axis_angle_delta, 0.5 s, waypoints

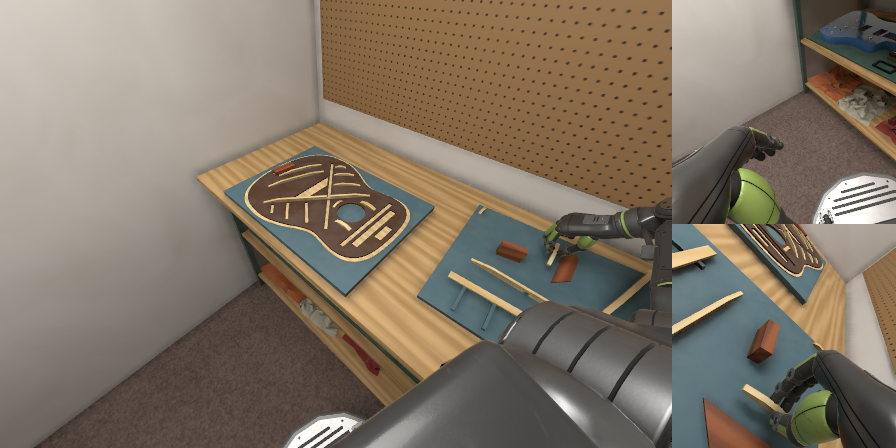R 174 -741 913, 3 -10 -99, 94 33 -1, 4, tips 15 36 125, 24 56 126, 6 55 126, -10 41 59, -21 40 53. L 145 220 773, -8 -38 -92, -98 -13 14, 96, tips 15 12 123, 21 -106 124, 4 -106 125, -13 -107 122, -28 -104 102. Base. Head -29 46. Camera 90 -40 1432, 61 -33 -72, -48 -88 0

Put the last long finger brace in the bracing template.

right position: 0.1 0.1 5.1; rotation: 0.75 0.50 0.43 0.1; gripper: 0.0; thumb: 0.0 0.9 -0.2; index: -0.1 -0.3 -0.2; middle: 0.0 -0.5 -0.3; ring: 0.0 0.1 -0.2; little: 0.0 0.1 -0.1
left position: 0.0 0.0 0.0; rotation: -0.93 0.36 0.00 0.1; thumb: 0.0 0.0 0.0
base: 0.0 0.0 0.0
head: 0.1 0.0
